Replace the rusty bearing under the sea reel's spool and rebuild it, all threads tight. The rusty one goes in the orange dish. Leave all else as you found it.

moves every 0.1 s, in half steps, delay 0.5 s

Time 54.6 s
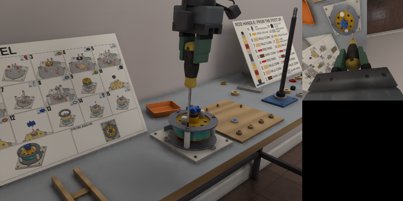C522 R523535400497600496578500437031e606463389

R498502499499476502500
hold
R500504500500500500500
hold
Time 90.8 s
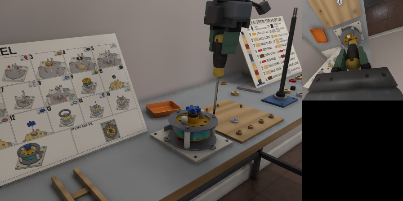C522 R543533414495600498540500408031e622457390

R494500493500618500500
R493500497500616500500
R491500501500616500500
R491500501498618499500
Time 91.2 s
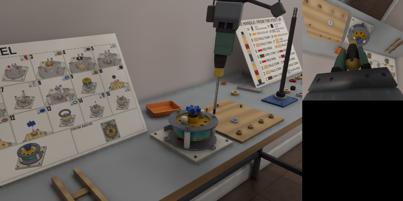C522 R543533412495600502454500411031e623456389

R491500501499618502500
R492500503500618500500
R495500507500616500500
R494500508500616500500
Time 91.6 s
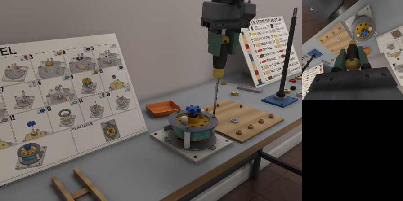C522 R541533411500600506401501490031e619457389

R497500507500618500500
R499500508500610500500
R500504504500568500500
R500510500500516500500
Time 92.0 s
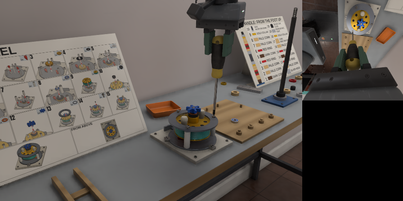C522 R540533411504600504430500571031e616459390

R502510496500454500500
R502504494500406500500
R503504493500384500500
R505504493500380500500
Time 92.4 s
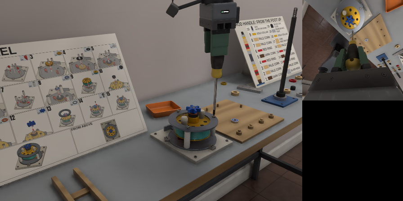C522 R539534413505600500503500600031e614459391

R507504494500380500500
R507504494500380500500
R508504497500380500500
R509504499500382500500
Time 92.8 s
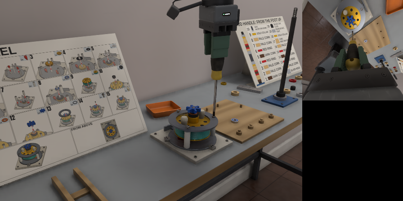C522 R539535412505600501472500596031e614459391

R508502501500382500500
R507502503500380500500
R507502505500380500500
R507502505500382500500
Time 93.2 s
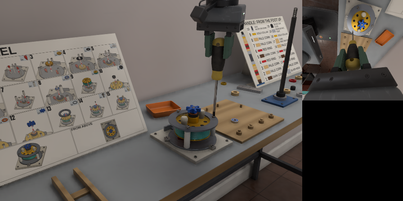C522 R541535411502600505404500528031e618458389

R506502507502382501500
R503502508502380501500
R501502509500382500500
R498502510501382498500
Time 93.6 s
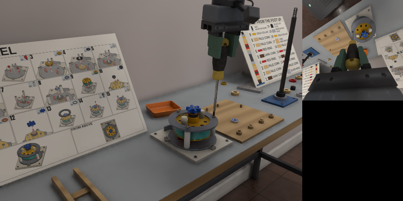C522 R542535411497600504419500442031e621457389

R497502507502382501500
R497502507502382501500
R493502506500382500500
R491502505500382500500
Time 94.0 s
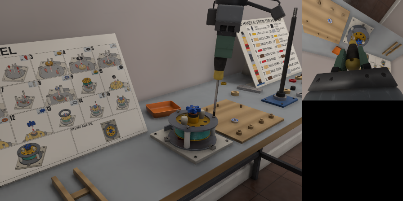C522 R544535413494600501483500401031e623456389

R493502501502382501500
R493502501502390501500
R496502500500430500500
hold
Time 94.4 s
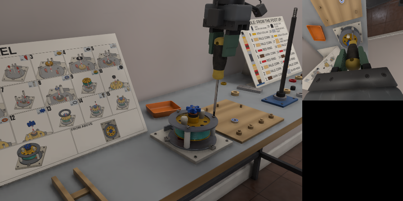C522 R543535415496600496574500433031e620457391

R500502500500496500500
hold
hold
R501496498500506500500
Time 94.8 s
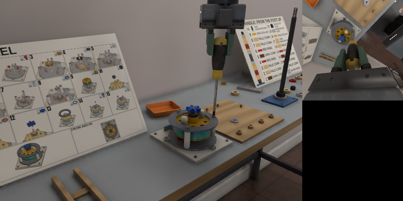C522 R541535415500600494600500509031e617458392

R503490499500520500500
R504488500500558500500
R507492499500596500500
R508496497500614500500
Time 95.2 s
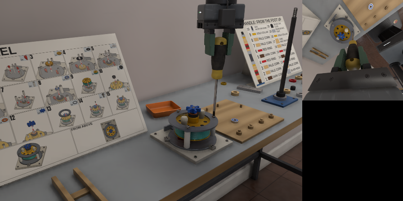C522 R541535415501600494599500514031e617458392

R509500495500616500500
R507500494498616499500
R505500493498616499500
R503500493500616500500
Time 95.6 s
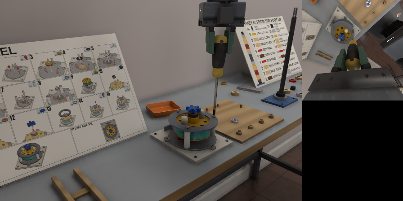C522 R541533415499600494600500492031e618458391

R501498492500618500500
R499498491498618499500
R497500492498616499500
R494500493500616500500
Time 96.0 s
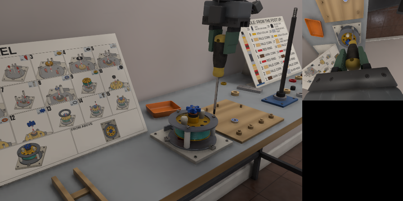C522 R543533414495600497549500413031e622457390

R494500493500618500500
R493500495498618499500
R493500497498618499500
R492500499500618500500
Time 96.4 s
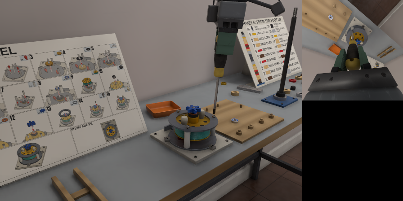C522 R543533412495600502464500407031e623456389

R491500501500616500500
R492500503500616500500
R493500506500616500500
R495500507500618500500
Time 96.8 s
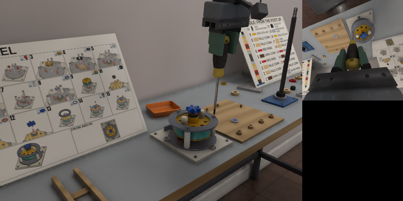C522 R542533411499600505405501469031e620457389

R495500507500618500500
R497500507500616500500
R499500508500608500500
R500506506500568500500
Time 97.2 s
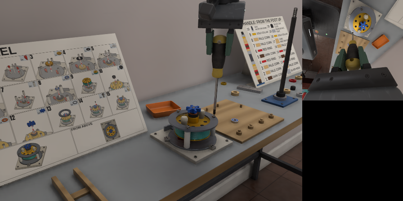C522 R540533411504600504416501553031e616458390

R499510502500516500500
R502508496500454500500
R501504492502406501500
R504502491502386501500
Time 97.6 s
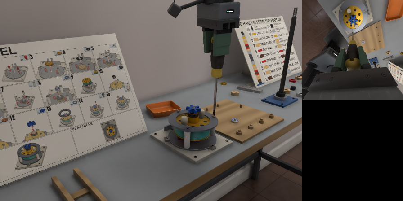C522 R539533413506600500487501599031e614459391

R505502493500382500500
R507502494500382500500
R506502496500382500500
R508502497501382498500
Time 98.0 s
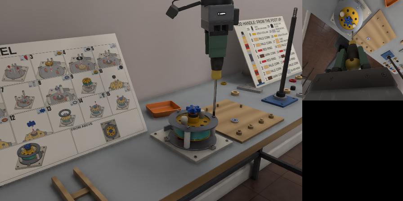C522 R539535413505600501482500598031e614459391

R509502499501380498500
R508502501500382500500
R507502503500382500500
R507502505500382500500
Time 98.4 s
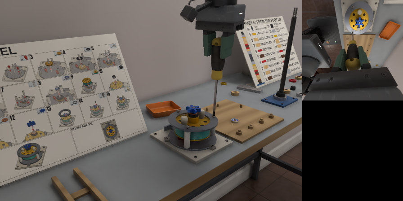C522 R540535411502600505412500548031e617458389

R506502507500382500500
R504502506502382501500
R503502508502380501500
R501502509500380500500
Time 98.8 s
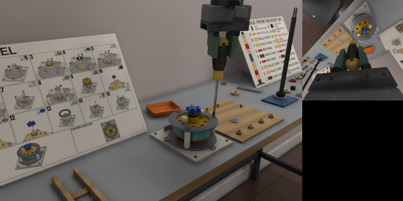C522 R542535411498600505408500462031e621457389

R498502510500382500500
R497502507502382501500
R495502507502382501500
R493502506502382501500
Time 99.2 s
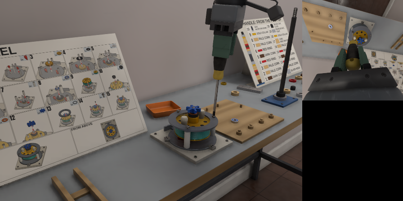C522 R543535412494600502472500404031e623456389

R493502506500382500500
R492502503500382500500
R491502501502390501500
R496502500502430501500
